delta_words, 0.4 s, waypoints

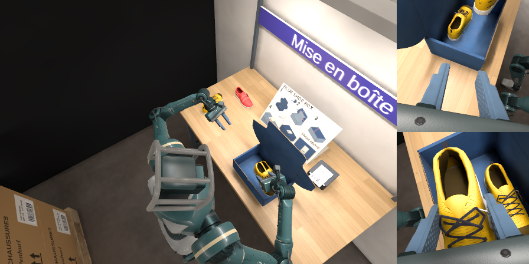R 227 1170 431, -26 73 64, 94 4 33, 53. L 47 1057 682, 54 71 -46, -73 12 -67, 34. Base. Camera 1352, -8 85 52, 100 10 0

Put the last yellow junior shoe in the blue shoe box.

R left 33 down 9 away 56 ccw 10 close 10 L right 66 up 25 away 32 tipaway 1 cw 5 tipleft 5 B500500500
